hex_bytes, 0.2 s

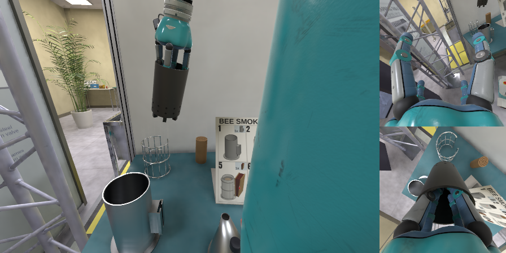R -56 4 387, -22 94 24, 97 25 -8, 18, tips 0 -6 127, 15 0 129, 0 25 131, -19 0 130. L -441 -14 -332, -7 13 99, 96 -26 11, 126, tips 0 73 123, 73 0 123, 0 -73 123, -73 0 123. Base. Head -60 20. Camera 408, 0 34 94, 100 0 0

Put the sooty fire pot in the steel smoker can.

8318A87E67E67538A50008008008008008008008008008008008008008008047FE800800800000800800800800800800800800800800800800800800800800800
